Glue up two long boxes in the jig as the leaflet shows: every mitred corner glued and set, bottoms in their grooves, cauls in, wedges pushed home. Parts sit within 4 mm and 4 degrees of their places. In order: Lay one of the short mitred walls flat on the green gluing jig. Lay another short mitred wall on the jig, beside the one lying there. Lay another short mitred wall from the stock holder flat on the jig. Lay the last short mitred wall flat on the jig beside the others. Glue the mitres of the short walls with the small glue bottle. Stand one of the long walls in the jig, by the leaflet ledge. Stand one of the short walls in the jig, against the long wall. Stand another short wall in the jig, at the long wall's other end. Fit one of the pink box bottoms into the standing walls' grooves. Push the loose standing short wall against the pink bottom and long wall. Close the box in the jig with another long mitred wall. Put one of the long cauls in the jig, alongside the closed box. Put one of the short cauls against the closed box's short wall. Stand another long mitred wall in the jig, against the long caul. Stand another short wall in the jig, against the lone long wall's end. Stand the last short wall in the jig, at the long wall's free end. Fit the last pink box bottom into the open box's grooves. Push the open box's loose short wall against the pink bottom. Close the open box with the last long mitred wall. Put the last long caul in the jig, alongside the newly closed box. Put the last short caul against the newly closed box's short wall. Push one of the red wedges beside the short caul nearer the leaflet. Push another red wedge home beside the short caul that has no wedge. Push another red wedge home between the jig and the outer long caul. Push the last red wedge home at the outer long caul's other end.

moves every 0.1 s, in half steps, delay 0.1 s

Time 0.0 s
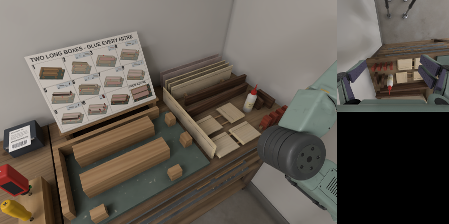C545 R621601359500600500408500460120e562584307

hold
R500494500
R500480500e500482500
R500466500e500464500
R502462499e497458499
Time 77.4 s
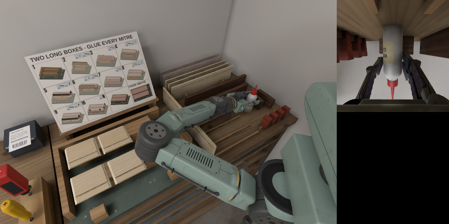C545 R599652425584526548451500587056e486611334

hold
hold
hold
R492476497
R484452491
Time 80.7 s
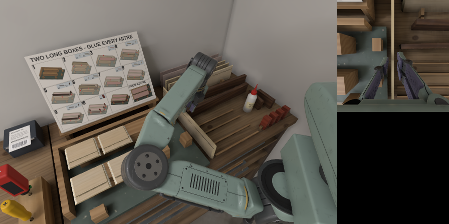C545 R518638396487597522587500549022e484595304

R500500496 B500499499
R502500488 B502496499
R501500480500498500500 B504493498
R501502476 B505490497
R502502471 B506489496
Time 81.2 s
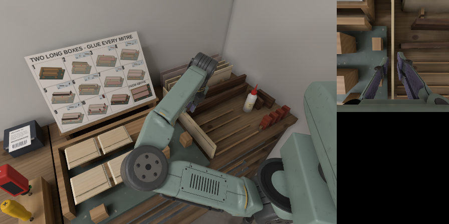C545 R518638396487597523587500549022e483596304

R502500467 B507487496
R502500467500498500500 B507487497
R500502468 B507487497
R503500469 B506488496
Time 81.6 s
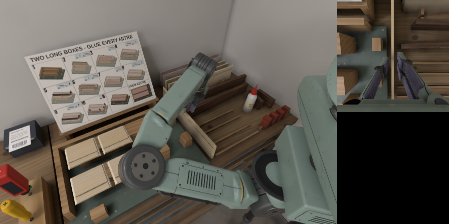C545 R518638396487596523587500549022e482596305

R502500471 B506489496
R500500478499498498500 B505492497
R500500485 B503494499
R499500492
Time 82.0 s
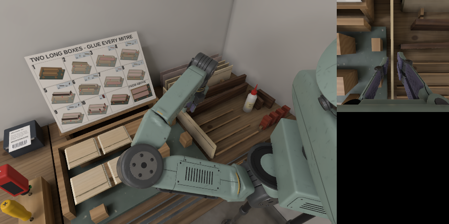C545 R518638396487597523587500549022e481597306

hold
hold
hold
R500500500
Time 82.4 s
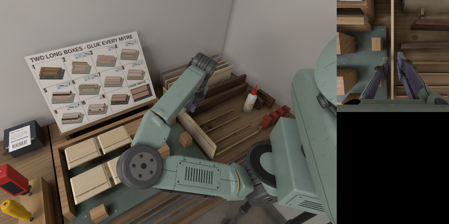C545 R518638396487597523587500549022e481597306

hold
hold
R497518503
R495536509
R493542509
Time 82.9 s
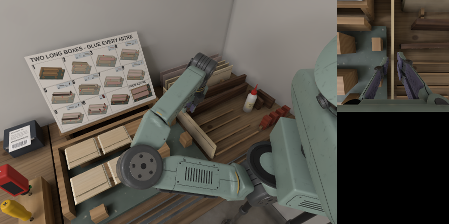C545 R518640396487597523587500549022e480598306

R495534509
R497520503
R499510503
hold
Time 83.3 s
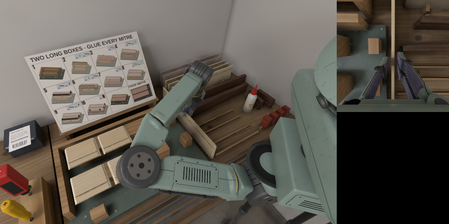C545 R517646398487597523587500549022e479600306

hold
R500500500500498500478
hold
R500500500500500500500
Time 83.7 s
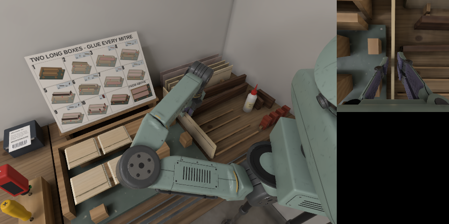C545 R517646398487597523587500550015e480600307

hold
hold
hold
hold
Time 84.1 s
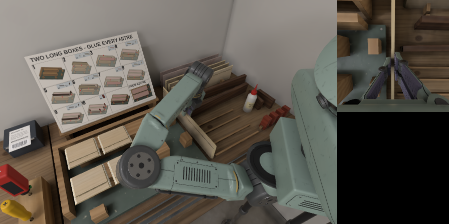C545 R517646398487597523587500550007e479600306

hold
hold
hold
R500452500
R499406498
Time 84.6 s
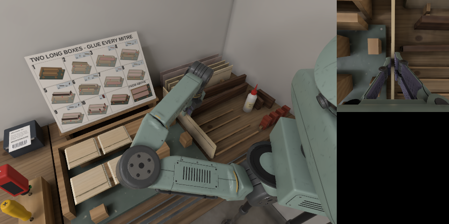C545 R517646398487597523587500550007e480599306

R500378496
R500380494500498500500e520456507
R496380489500496500500
R495384483498494501500
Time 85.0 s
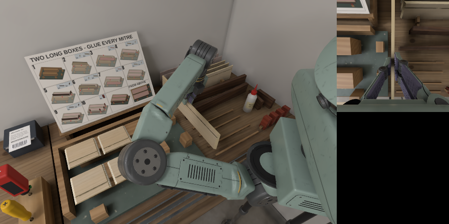C545 R516622397488597523586499550007e484590307

R493382473498492501500
R490388463499490498500
R484398448499484498500e525466477
R478408433497480497500
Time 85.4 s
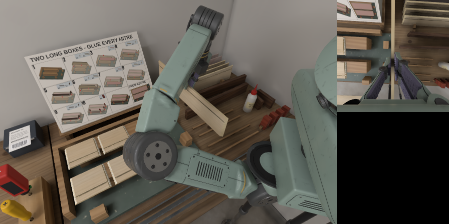C545 R515599390487597521583499556007e490581304

R469432417497472497500
R460456406497464497500
R449486398497458497500
R440508399494454496500e528506403
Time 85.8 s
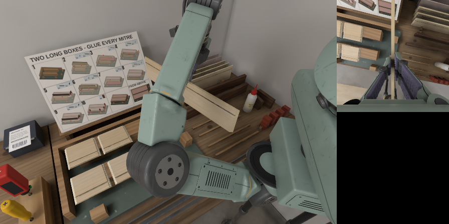C545 R507586370485597517566498575007e494579290

R431522407494450496500e536504406
R420526418495444498500e537504419
R407530438496440500500
R396530461496438501500
